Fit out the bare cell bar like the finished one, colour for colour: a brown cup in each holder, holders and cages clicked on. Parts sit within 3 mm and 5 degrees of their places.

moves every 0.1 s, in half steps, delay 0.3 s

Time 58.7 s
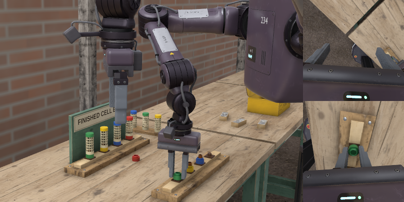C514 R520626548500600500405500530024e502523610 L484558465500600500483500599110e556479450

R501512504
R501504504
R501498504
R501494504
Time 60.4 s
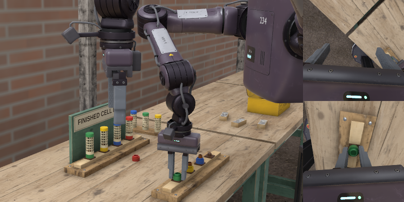C514 R520627548500600500404500530024e502523611 L483558464500600500483500599110e557479450

hold
R501490501
R501472501
R495456514499496501484
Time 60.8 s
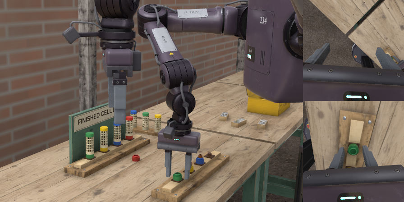C514 R520626548500600500405500530042e502522611 L483558465500600500483500599110e557479450

R479444533499492501500
R468444553496488501500e512454571
R457452567493484502500
R452460576493482502500
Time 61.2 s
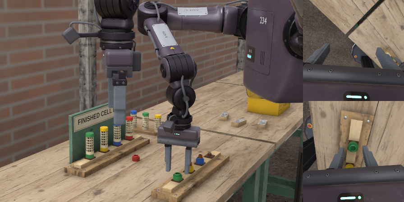C514 R520621549500600500404500528042e502519613 L483558464500600500483500599110e557479450

R450464577494482500500
R452466576494482500500
R452464576493480502500e549482584
R450464574493480502500e552486578
